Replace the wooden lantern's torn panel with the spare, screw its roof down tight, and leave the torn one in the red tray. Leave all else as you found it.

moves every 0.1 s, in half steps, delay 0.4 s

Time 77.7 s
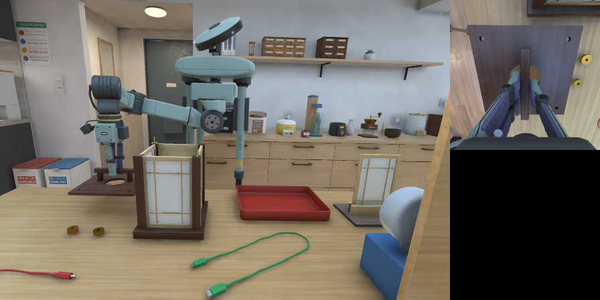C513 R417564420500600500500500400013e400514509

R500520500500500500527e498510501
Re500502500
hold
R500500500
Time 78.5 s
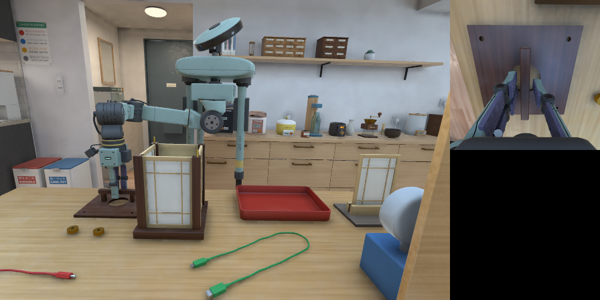C513 R417577422500600500500500400034e399520510

R500486500
R500468500
R504446500500500496500
R512428497498500492500
R531408489496500486500e507466492
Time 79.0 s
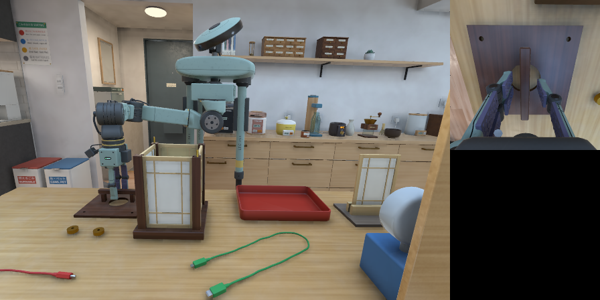C513 R417576422500600500500500400040e399520510

R548396484495502480500e511460482
R562390483495502475500e511468475
R568392481496500472500e512476470
R577396478498498469500e515476461
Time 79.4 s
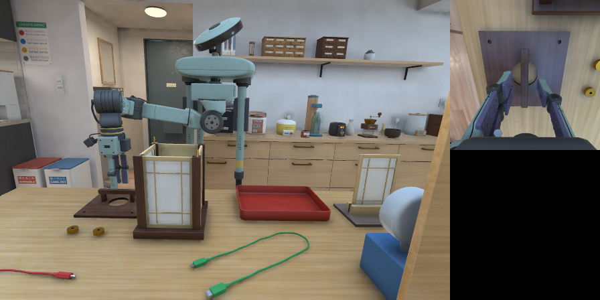C513 R419563421504600498500498400040e400515510

R589404478500498468500e517478458
R604424479501498469500e517488453
R613448483504498472500e517496453
R613474487505498476500e513506458
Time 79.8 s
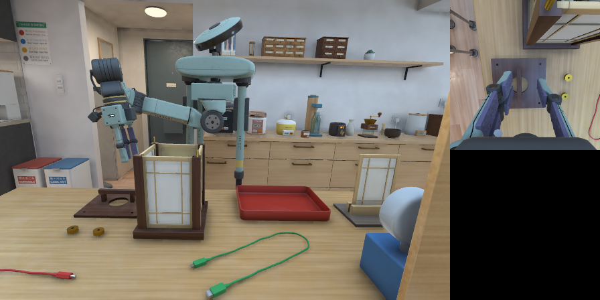C513 R433539418523597495499495400040e403508503

R599496491505500481500e509512467
R573504494504500486500e507512475
R546504496502500492500e504510486
R522504499500500496500e501504495
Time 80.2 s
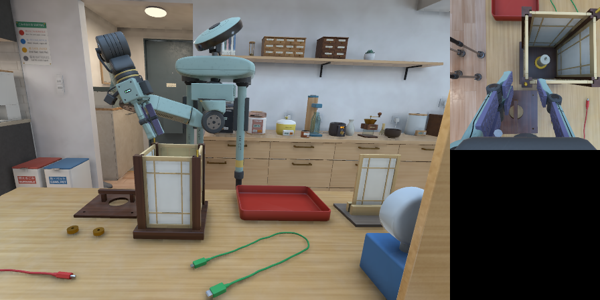C513 R456525414543590498500498400040e407506494

Re499504498
hold
hold
R499512498500500500482
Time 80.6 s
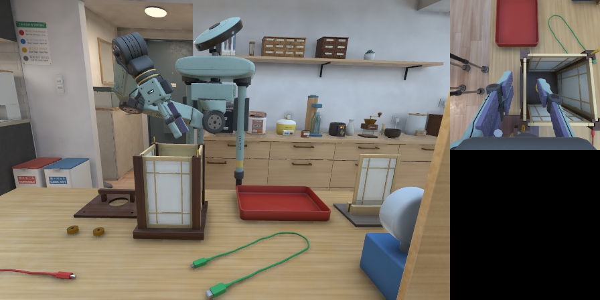C513 R470525413550587500500500400040e408508490

R500524500
R500540500
R500550500e491526508
R500546500e492522509
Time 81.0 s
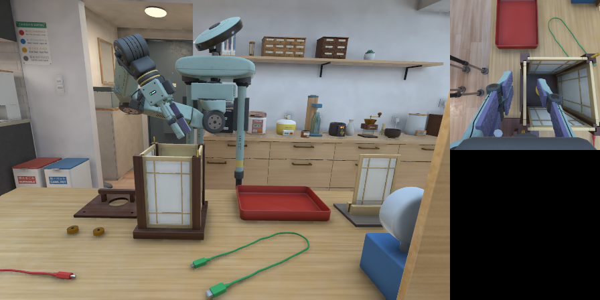C513 R470525413550586500500500400040e408509490

R498532501e496512505
R500514500
hold
R500500500
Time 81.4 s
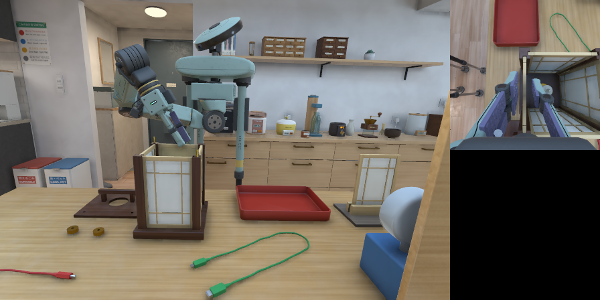C513 R470534413550586500500500400022e406514491

R500500500500500500478
hold
hold
hold
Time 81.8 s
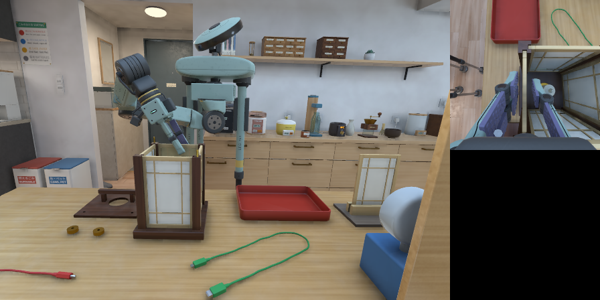C513 R470537413550586500500500400022e406514492

hold
hold
hold
hold
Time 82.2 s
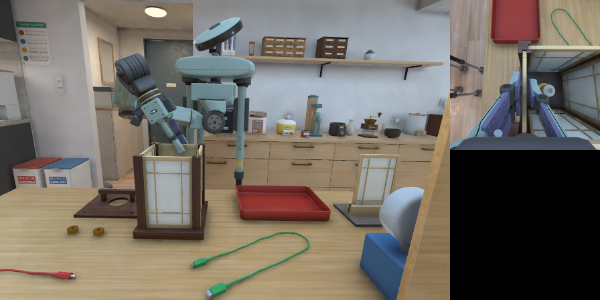C513 R470537413550586500500500400008e406514492

hold
hold
R500486500
R500466500
